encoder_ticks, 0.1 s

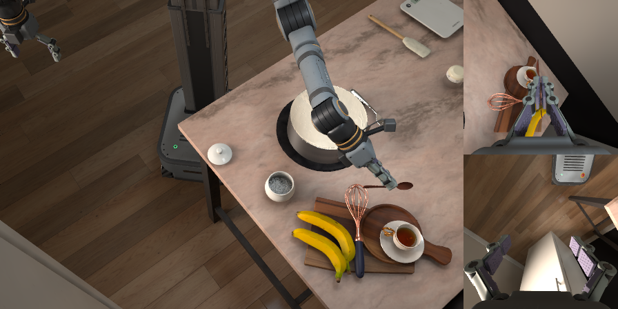R joints -23 128 122 110 -51 33, 403 -336 302, 0 0 -100, 0 100 0, 106. L joints 40 28 58 -21 -69 -86, 648 613 285, 31 73 -60, 87 3 49, 2. Torso joints 909. Camera 1132 314 1245, -47 -7 -88, -14 99 -1
1783,3502,3437,3301,1472,2423,106,2506,2363,2710,1804,1267,1073,2,909

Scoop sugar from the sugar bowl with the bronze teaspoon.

1785,3500,3438,3299,1470,2423,106,2401,2298,2806,1742,1318,1286,3,909
